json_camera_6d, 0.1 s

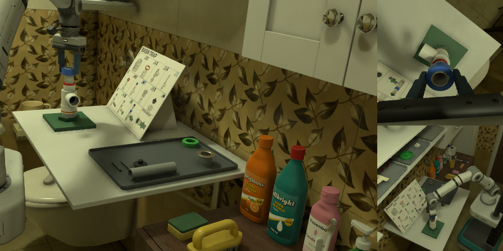R -426 -199 1502, -9 95 31, -93 -19 30, 51. Base. Camera 525, 9 -94 -31
{"arm": {"position": [-0.426, -0.199, 1.502], "rotation": [-0.346, 0.264, -0.900, -0.934, -0.192, 0.303], "gripper": 0.051}, "base": [0.000, 0.000, 0.000]}

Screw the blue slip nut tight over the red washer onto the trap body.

{"arm": {"position": [-0.427, -0.192, 1.505], "rotation": [-0.346, 0.264, -0.900, -0.934, -0.192, 0.303], "gripper": 0.040}, "base": [0.000, 0.000, 0.000]}
